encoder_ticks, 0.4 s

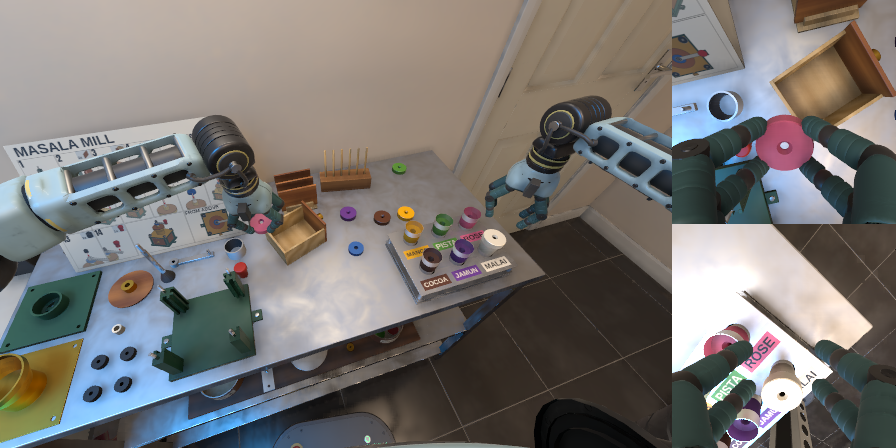R joints 79 74 -79 88 -94 90 -37, 479 -451 975, 0 -1 -100, -64 -77 1, 48, tips 19 -32 131, 19 32 132, -19 32 131, -19 -33 131. L joints 87 33 -88 98 -104 84 -29, 522 96 984, 21 -2 -98, -7 -100 0, 25, tips 20 21 129, 19 -21 130, -19 -20 130, -19 21 130. Torso joints 725. Base. Head -8 50. Camera 130 -13 1421, 64 -9 -77, -14 -99 0
2942,2886,1153,3044,981,3073,1628,48,19,-32,131,19,32,132,-19,32,131,-19,-33,131,3033,2427,1046,3161,868,3005,1716,25,20,21,129,19,-21,130,-19,-20,130,-19,21,130,725,0,0,2048,1957,2616

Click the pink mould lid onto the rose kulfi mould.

2942,2886,1153,3044,981,3073,1627,48,19,-32,131,19,32,132,-19,32,132,-19,-32,131,3035,2416,1048,3159,864,3003,1722,10,19,-2,119,19,14,111,-19,14,111,-19,-15,110,725,0,0,2048,1957,2616
